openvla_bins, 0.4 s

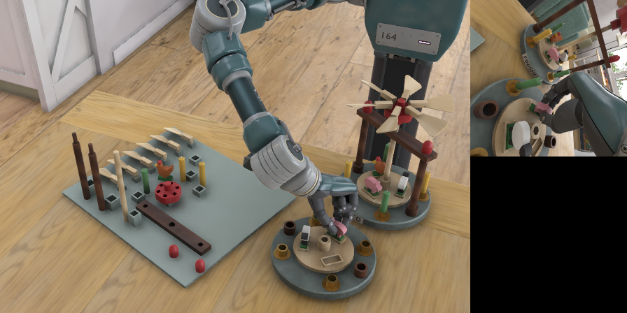R 194 129 1131, 29 87 39, 72 -46 51, 8, tips 14 34 124, 23 57 126, 6 59 125, -10 43 56, -22 42 51. Base. Camera 869, 0 -79 -62

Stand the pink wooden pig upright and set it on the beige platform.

128 130 130 128 127 127 0 128 128 128 128 128 128 128 128 128 128 128 128 128 128 128 128 128 128
